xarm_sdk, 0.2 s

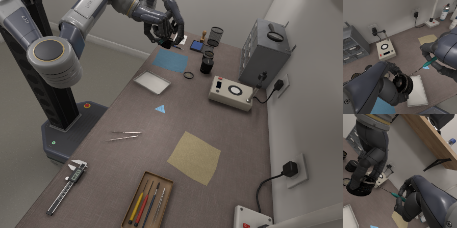R 515 4 255, 46 -4 -89, 86 27 44, 0, tips 18 35 107, 19 54 109, 7 45 64, -10 43 57, -22 42 52. L 496 107 220, -23 -36 -91, -97 0 25, 55, tips 15 -13 124, 24 -83 125, 6 -84 125, -10 -43 55, -22 -42 51. Camera 685 -605 596, -8 65 -75, 94 30 16
right.set_servo_cartesian([515.4, 3.7, 254.9, 153.7, 8.9, 103.0])
right.set_gripper_position(0)
right.move_thumb(18.2, 35.5, 106.9)
right.move_index(19.4, 53.7, 108.7)
right.move_middle(6.6, 44.6, 63.9)
right.move_ring(-9.7, 43.0, 57.2)
right.move_little(-22.1, 41.9, 51.8)
left.set_servo_cartesian([495.8, 107.2, 219.7, 164.8, -20.3, -84.8])
left.set_gripper_position(485)
left.move_thumb(15.1, -13.5, 124.4)
left.move_index(23.6, -82.9, 125.3)
left.move_middle(5.5, -83.7, 124.9)
left.move_ring(-10.1, -43.3, 55.4)
left.move_little(-21.9, -41.8, 50.7)

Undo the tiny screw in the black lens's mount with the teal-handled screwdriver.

right.set_servo_cartesian([514.7, 6.2, 254.2, 153.7, 8.9, 103.0])
right.move_thumb(18.4, 40.2, 104.9)
right.move_index(19.8, 49.6, 106.3)
right.move_middle(6.5, 44.7, 63.6)
right.move_little(-21.8, 41.9, 51.9)
left.set_servo_cartesian([495.5, 107.2, 220.2, 164.8, -20.3, -84.8])
left.set_gripper_position(351)
left.move_thumb(19.0, -55.6, 111.4)
left.move_index(22.0, -61.7, 122.2)
left.move_middle(5.8, -62.6, 119.5)
left.move_ring(-10.2, -43.6, 55.2)
left.move_little(-21.5, -41.8, 50.7)
